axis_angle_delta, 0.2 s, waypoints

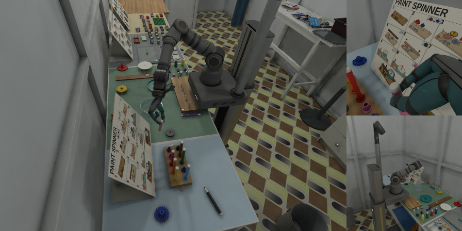R 436 349 189, -34 58 -74, 90 44 -7, 3, tips 13 29 104, 13 49 105, 6 38 53. Base. Camera 524 905 858, -17 -65 -74, -98 20 5

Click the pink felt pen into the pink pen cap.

position: -1.8 6.3 0.2; rotation: 0.94 0.25 0.25 12.1; gripper: 0.0; thumb: 0.1 1.1 -0.4; index: 0.2 -1.0 -0.4; middle: 0.0 0.0 0.0
